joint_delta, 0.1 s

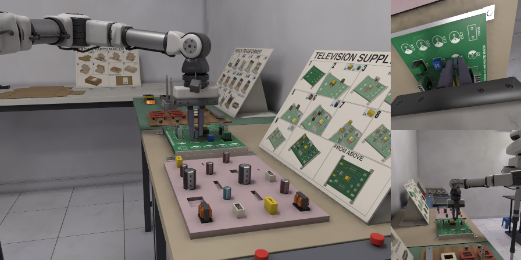R joints -81 94 96 106 88 83 53, 670 234 53, 0 0 -100, -98 -21 0, 12. Torso joints 617. Base. Camera 659 -623 279, 1 97 -25, 100 -1 0

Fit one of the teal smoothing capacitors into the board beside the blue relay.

R500499502500502499500488 B500500500
